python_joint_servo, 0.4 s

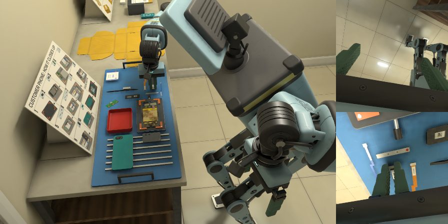R joints 147 70 -107 136 -83 93 -15, 374 -309 851, -1 -9 -100, 98 -18 0, 10. L joints 70 125 -4 122 134 -102 24, 279 425 1067, 0 0 -100, 0 -100 0, 110. Torso joints 284. Base. Camera 558 736 1662, -17 -72 -68, -96 27 -4
right.servo_j([2.573, 1.221, -1.863, 2.367, -1.444, 1.619, -0.265])
right.gripper.move(0.010)
left.servo_j([1.220, 2.189, -0.070, 2.122, 2.339, -1.773, 0.411])
left.gripper.move(0.110)
torso.move(0.284)
base.move(0.000, 0.000, 0.000)

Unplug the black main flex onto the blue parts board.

right.servo_j([2.571, 1.220, -1.908, 2.372, -1.477, 1.585, -0.262])
right.gripper.move(0.000)
left.servo_j([1.218, 2.189, -0.070, 2.124, 2.337, -1.772, 0.412])
